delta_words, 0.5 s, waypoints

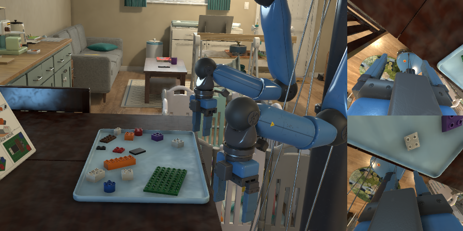R 118 486 1419, -1 100 -1, -59 0 80, 45. L 157 481 873, -1 100 0, -52 0 85, 94. Base. Camera 547, 1 29 96, 100 -4 0

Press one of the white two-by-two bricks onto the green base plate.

R left 10 down 3 near 6 tipaway 0 L left 10 down 6 near 6 tipaway 0 B556439577
